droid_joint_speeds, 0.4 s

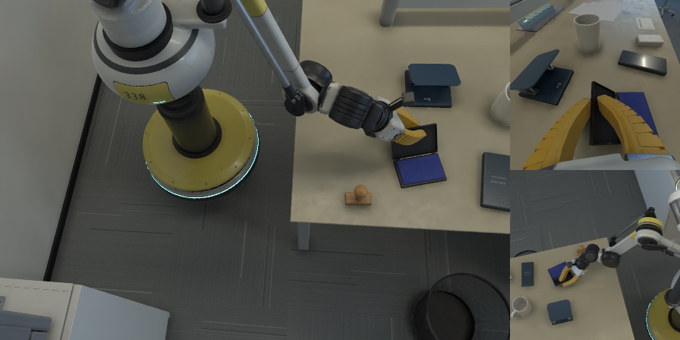R joints -64 61 154 33 58 120, 232 696 44, -19 68 -71, 92 37 11, 10. Torso joints 108. Camera 752 439 1016, -38 -12 -92, -8 99 -10

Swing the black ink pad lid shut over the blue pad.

[0.01, -0.04, -0.04, 0.01, 0.01, -0.01, 0.98, 0.000]
